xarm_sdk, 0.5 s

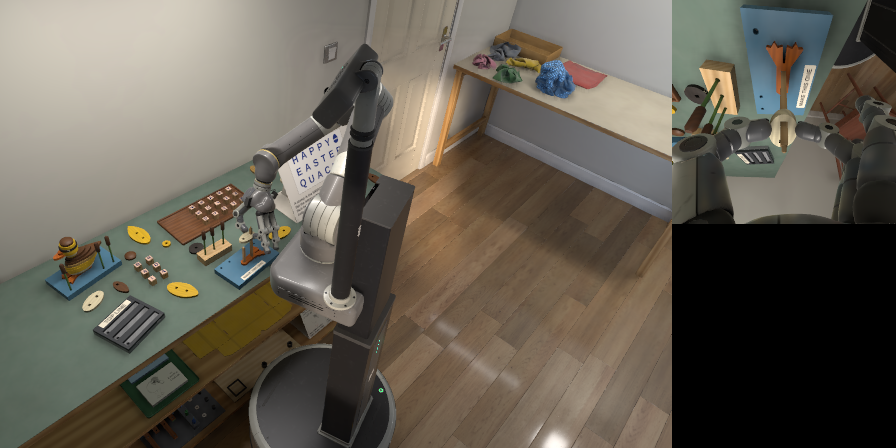R 378 -84 959, 4 40 -92, -98 17 3, 26, tips 0 -27 159, 30 95 176, 0 23 160, -30 105 172. Base. Camera -349 1008 2202, 26 -70 -67, -90 -42 8
arm.set_servo_cartesian([377.7, -84.5, 958.7, 178.2, 23.4, -100.7])
arm.set_gripper_position(148)
arm.move_thumb(0.0, -26.5, 158.6)
arm.move_index(30.3, 95.4, 176.2)
arm.move_middle(0.0, 23.2, 160.4)
arm.move_ring(-30.3, 105.0, 172.2)
base.move(0.0, 0.0, 0.0)

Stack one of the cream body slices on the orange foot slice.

arm.set_servo_cartesian([378.2, -85.8, 946.1, 178.2, 32.1, -100.8])
arm.set_gripper_position(65)
arm.move_thumb(0.0, -13.3, 151.9)
arm.move_index(30.3, 95.0, 176.4)
arm.move_middle(0.0, 1.2, 148.5)
arm.move_ring(-30.3, 108.3, 169.9)
